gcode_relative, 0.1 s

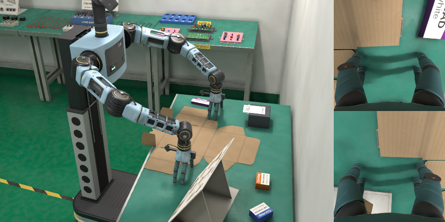R 580 -310 15, -1 -4 -100, 1 100 -4, 112, tips 19 -66 131, 19 65 131, -19 64 132, -19 -66 131. L 584 238 15, 1 4 -100, 1 100 4, 112, tips 19 66 131, 19 -64 131, -19 -63 132, -19 66 131. Base. Camera 1017 -1606 1193, -31 79 -53, 94 35 -2

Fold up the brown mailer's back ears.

T1 G91 G1 X0.1 Y0.6 Z1.7
T2 G91 G1 X0.0 Y-0.6 Z1.3
T2 M100 (middle) 0.0 -1.3 -1.0
